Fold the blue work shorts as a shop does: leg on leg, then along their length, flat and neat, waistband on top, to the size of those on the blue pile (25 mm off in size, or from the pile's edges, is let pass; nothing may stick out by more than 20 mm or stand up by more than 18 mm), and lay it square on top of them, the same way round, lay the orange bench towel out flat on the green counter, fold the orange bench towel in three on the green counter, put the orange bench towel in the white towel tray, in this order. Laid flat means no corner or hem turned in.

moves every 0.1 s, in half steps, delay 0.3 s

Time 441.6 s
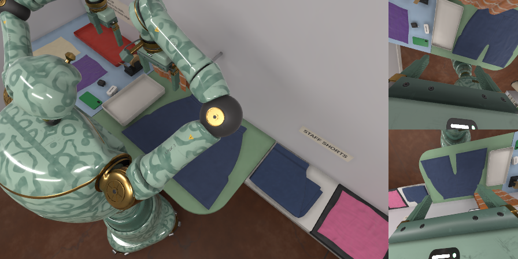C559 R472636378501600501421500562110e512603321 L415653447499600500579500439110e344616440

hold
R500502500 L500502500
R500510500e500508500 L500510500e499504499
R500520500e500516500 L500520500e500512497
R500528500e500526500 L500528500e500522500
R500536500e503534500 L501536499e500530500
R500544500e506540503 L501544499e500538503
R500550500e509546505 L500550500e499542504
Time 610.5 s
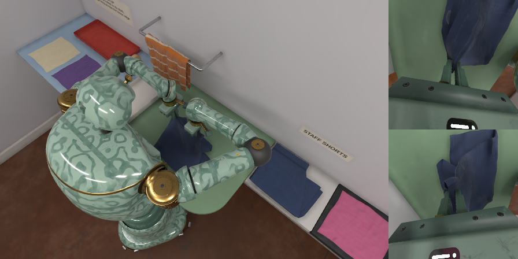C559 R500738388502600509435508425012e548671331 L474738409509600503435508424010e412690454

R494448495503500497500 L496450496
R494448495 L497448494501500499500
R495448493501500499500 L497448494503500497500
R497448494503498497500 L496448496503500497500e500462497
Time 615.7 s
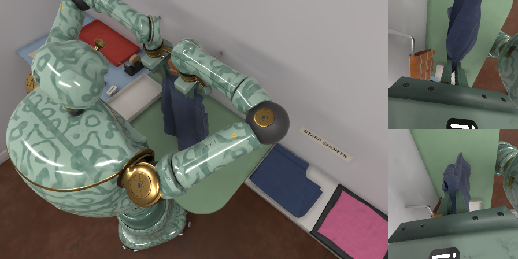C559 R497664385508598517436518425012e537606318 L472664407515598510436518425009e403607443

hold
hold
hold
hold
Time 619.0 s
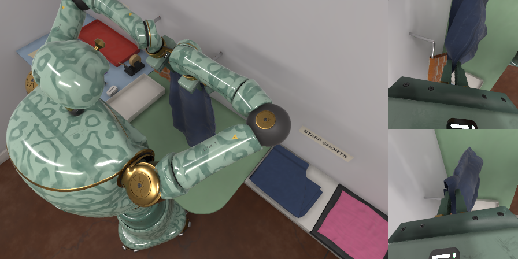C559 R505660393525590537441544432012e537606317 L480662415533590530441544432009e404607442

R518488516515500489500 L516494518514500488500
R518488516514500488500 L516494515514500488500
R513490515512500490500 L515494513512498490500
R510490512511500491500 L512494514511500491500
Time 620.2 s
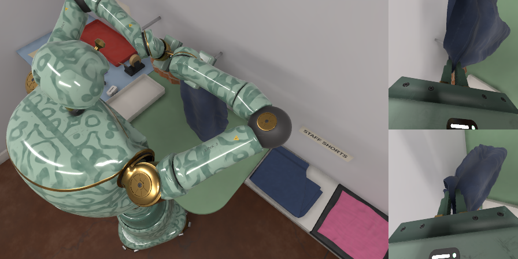C559 R513655401539575554451567444012e538608317 L488660423548575547451567443009e405608442

hold
hold
hold
hold
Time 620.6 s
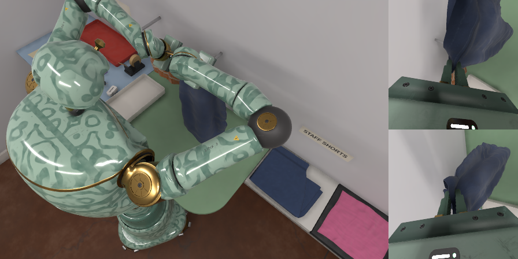C559 R513655401539575554451566444012e538608317 L488660423547575547451567443009e405608442

hold
hold
hold
hold
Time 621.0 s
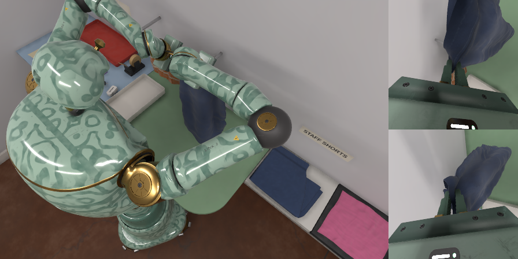C559 R513655401539575554451566444012e538608317 L488660423547575547451567443009e405608442

L499498499
hold
hold
hold
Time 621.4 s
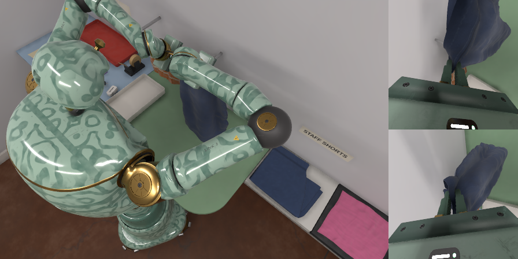C559 R513655401539575554451566444012e538608317 L488660423547575547451566443009e405608442

hold
hold
hold
hold
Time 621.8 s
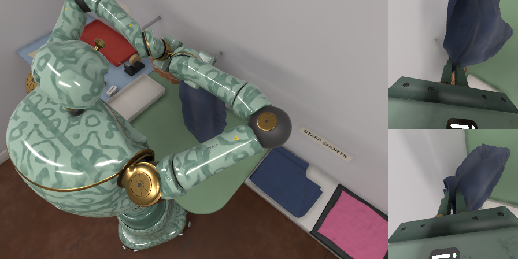C559 R513655401539575554451566444012e538608317 L488660423547575547451567443009e405608442

hold
hold
hold
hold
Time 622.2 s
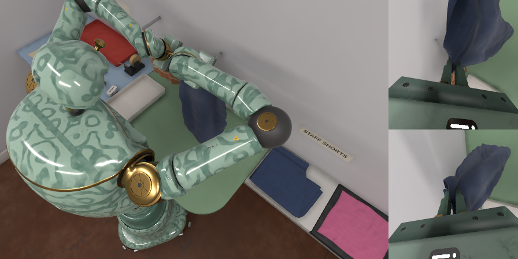C559 R513655401539575554451566444012e538608317 L488660423547575547451567443009e405608442

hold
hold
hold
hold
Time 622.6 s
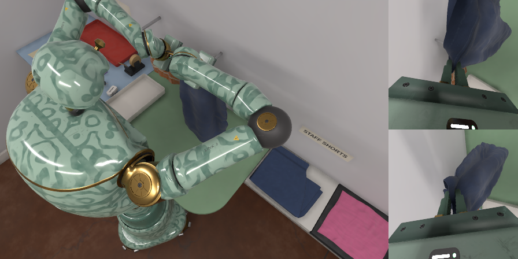C559 R513655401539575554451566444012e538608317 L488660423547575547451567443009e405608442

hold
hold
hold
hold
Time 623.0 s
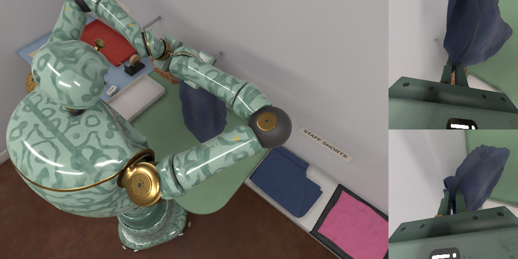C559 R513655401539575554451566444012e538608317 L488660423547575547451567443009e405608442

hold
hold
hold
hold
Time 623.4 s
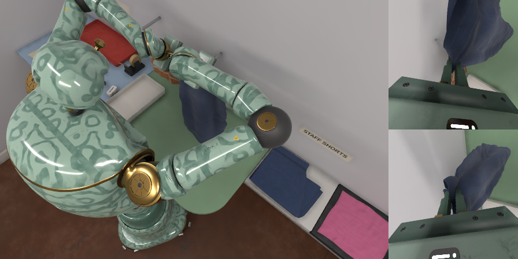C559 R513655401539575554451566444012e538608317 L488660423547575547451567443009e405608442

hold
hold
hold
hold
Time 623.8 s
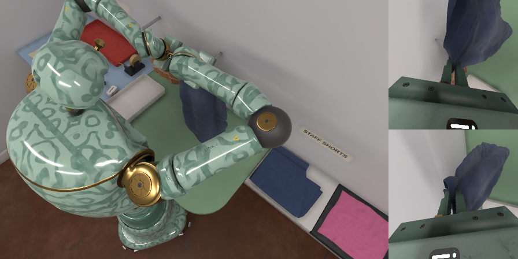C559 R513655401539575554451566444012e538608317 L488660423547575547451567443009e405608442

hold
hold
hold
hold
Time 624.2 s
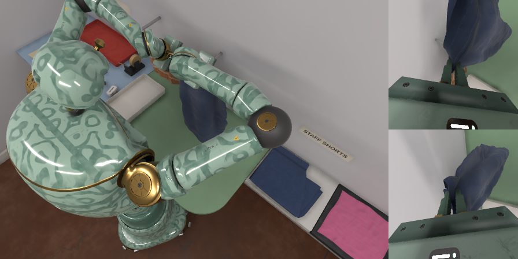C559 R513655401539575554451566444012e538608317 L488660423547575547451567443009e405608442

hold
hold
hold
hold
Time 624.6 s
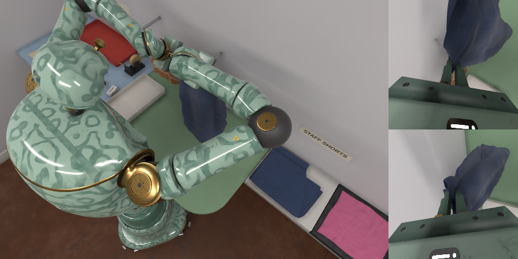C559 R513655401539575554451566444012e538608317 L488660423547575547451567443009e405608442

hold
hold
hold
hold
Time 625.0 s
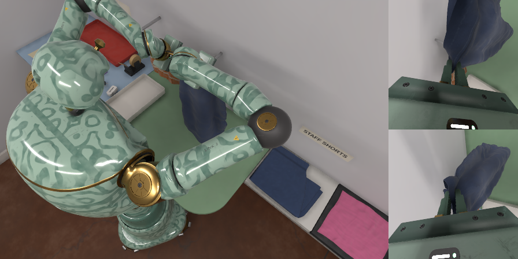C559 R513655401539575554451566444012e538608317 L488660423547575547451567443009e405608442

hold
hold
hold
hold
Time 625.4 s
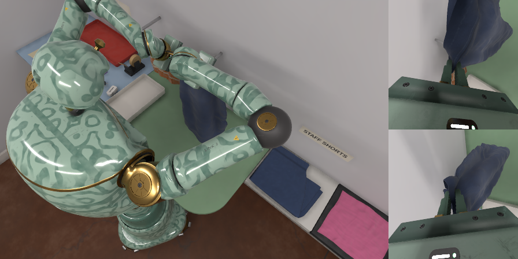C559 R513655401539575554451566444012e538608317 L488660423547575547451567443009e405608442

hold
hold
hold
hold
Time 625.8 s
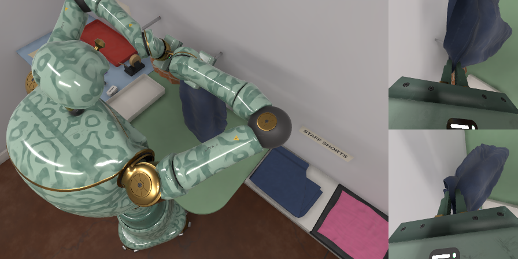C559 R513655401539575554451566444012e538608317 L488660423547575547451567443009e405608442

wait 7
R499500499
R499502499499500501500 L499496499499500501500
R499502499496500504500 L499494499496500504500
R500502500495500506500 L500494500496500504500
R500504500493498505500 L500494500493500505500
